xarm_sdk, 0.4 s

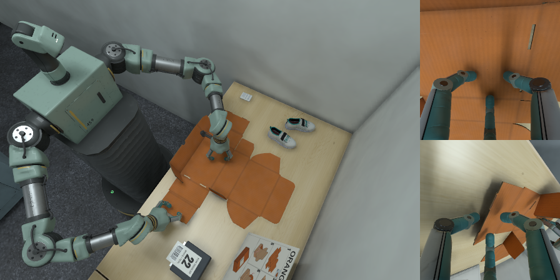R 514 -138 40, 6 51 -86, 11 85 51, 44, tips 0 -30 146, 26 15 147, -26 15 146. L 541 207 19, 1 -7 -100, -50 86 -6, 55, tips 0 36 146, 31 -18 147, -31 -18 147. Base. Camera 803 -212 1111, -28 38 -88, 85 53 -4
right.set_servo_cartesian([513.7, -137.9, 40.4, 149.2, -0.2, 172.9])
right.set_gripper_position(261)
right.move_thumb(0.0, -29.9, 146.4)
right.move_index(25.7, 14.9, 146.5)
right.move_middle(-25.7, 15.0, 146.3)
left.set_servo_cartesian([540.6, 207.2, 19.3, -176.5, -1.6, -149.9])
left.set_gripper_position(331)
left.move_thumb(0.0, 35.5, 146.3)
left.move_index(30.8, -18.3, 146.9)
left.move_middle(-30.9, -18.0, 146.9)
base.move(0.0, 0.0, 0.0)

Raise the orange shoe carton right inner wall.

right.set_servo_cartesian([503.2, -103.0, 39.0, 146.7, -0.1, 177.7])
right.set_gripper_position(195)
right.move_thumb(0.0, -23.8, 146.2)
right.move_index(20.3, 12.1, 146.3)
right.move_middle(-21.0, 12.2, 146.2)
left.set_servo_cartesian([538.4, 206.6, 9.1, -175.5, -2.3, -150.0])
left.set_gripper_position(351)
left.move_thumb(0.0, 40.2, 148.3)
left.move_index(30.8, -18.4, 146.9)
left.move_middle(-30.9, -18.2, 146.9)
base.move(0.0, 0.1, 0.0)
